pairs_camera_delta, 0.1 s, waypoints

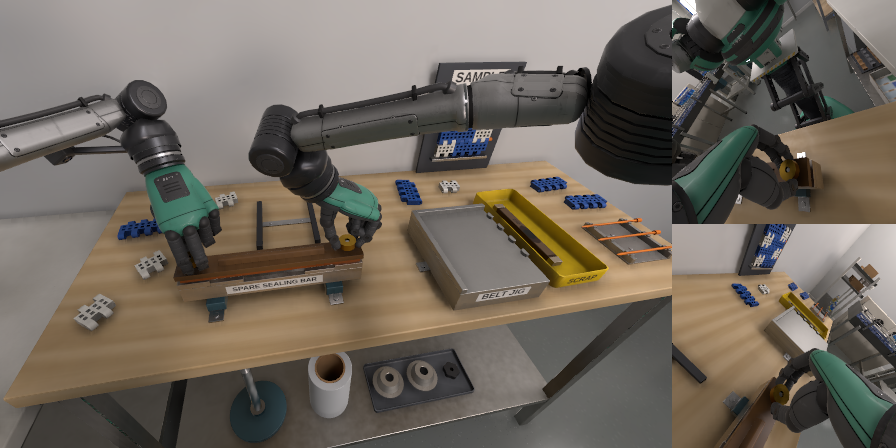R 19 26 512, -3 77 63, 93 -22 31, 22, tips 14 27 124, 24 64 125, 6 64 125, -10 43 56, -22 41 51. L -223 52 473, -1 75 66, -58 -54 61, 20, tips 16 -27 124, 25 -63 126, 6 -60 125, -10 -43 56, -22 -42 51. Base. Head -12 31. Camera 1294, 3 -77 -63

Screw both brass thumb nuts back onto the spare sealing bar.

R: position x=+0 y=-1 z=+1 rotation rx=-0.5 ry=+0.1 rz=+0.0 grip=-14 thumb thumb_x=+0 thumb_y=+1 thumb_z=+0 middle middle_x=+0 middle_y=-1 middle_z=+0 ring ring_x=+0 ring_y=-1 ring_z=+1 little little_x=+0 little_y=+0 little_z=+0 | L: position x=-6 y=+1 z=-1 rotation rx=-0.9 ry=-1.4 rz=+0.1 grip=-13 thumb thumb_x=+0 thumb_y=-1 thumb_z=-1 index index_x=-1 index_y=+1 index_z=+0 middle middle_x=+0 middle_y=+0 middle_z=+0 ring ring_x=+0 ring_y=+0 ring_z=+0 little little_x=+1 little_y=+1 little_z=+1 | base forward=+0 left=+0 turn_left=+0.0 | head pan=+0.4 tilt=+0.2
